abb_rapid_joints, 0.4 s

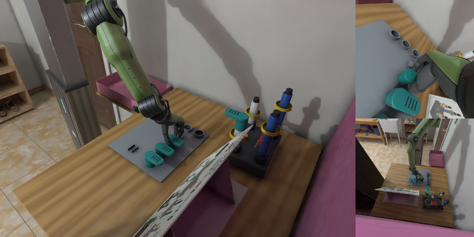R joints -56 55 56 33 41, 56 -594 59, -4 -16 -99, 98 19 -7, 34, tips 15 23 124, 24 72 125, 7 71 125, -10 40 61. Torso joints 893. Base. Camera -366 -1090 662, 53 59 -61, 75 -67 0
MoveAbsJ [-55.6,55.0,56.3,32.6,40.7], vmax, fine, tool0;
g_MoveTo 34.1;
Set_thumb [15.1,22.5,124.1];
Set_index [23.9,71.8,125.1];
Set_middle [6.6,71.4,125.0];
Set_ring [-9.7,40.4,61.2];
Set_torso [893.1];
Set_base [0.0,0.0,0.0];

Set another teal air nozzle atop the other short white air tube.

MoveAbsJ [-55.5,55.0,56.2,32.6,40.7], vmax, fine, tool0;
g_MoveTo 19.1;
Set_thumb [16.2,41.8,119.2];
Set_index [22.8,62.0,123.1];
Set_middle [6.3,61.5,122.0];
Set_ring [-9.7,41.4,57.6];
Set_torso [915.6];
Set_base [-0.1,0.0,0.0];
